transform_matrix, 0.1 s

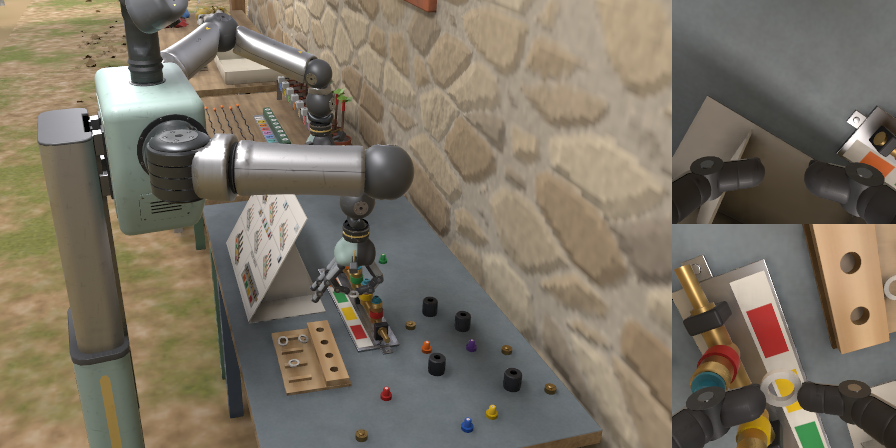R 447 -96 113, -3 1 -100, -94 33 3, 17, tips 0 -19 129, 23 86 142, 0 15 131, -23 90 139. L 520 339 200, 0 0 -100, 42 -91 0, 21, tips 0 21 129, 23 -102 130, 0 -18 131, -23 -102 130. Base. Camera -68 -1409 1006, 30 84 -45, 94 -34 0
right matrix: -0.331 -0.943 -0.031 0.447 -0.944 0.331 0.006 -0.096 0.005 0.031 -1.000 0.113; gripper: 0.017; thumb: 0.000 -0.019 0.129; index: 0.023 0.086 0.142; middle: 0.000 0.015 0.131; ring: -0.023 0.090 0.139
left matrix: 0.909 0.416 0.003 0.520 0.416 -0.909 0.002 0.339 0.004 -0.001 -1.000 0.200; gripper: 0.021; thumb: 0.000 0.021 0.129; index: 0.023 -0.102 0.130; middle: 0.000 -0.018 0.131; ring: -0.023 -0.102 0.130
base: 0.000 0.000 0.000

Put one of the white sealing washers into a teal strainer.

right matrix: -0.331 -0.943 -0.027 0.479 -0.944 0.330 0.005 -0.074 0.004 0.027 -1.000 0.124; gripper: 0.002; thumb: 0.000 -0.016 0.128; middle: 0.000 0.010 0.129; ring: -0.023 0.093 0.138
left matrix: 0.909 0.416 0.003 0.521 0.416 -0.909 0.002 0.339 0.003 0.000 -1.000 0.200
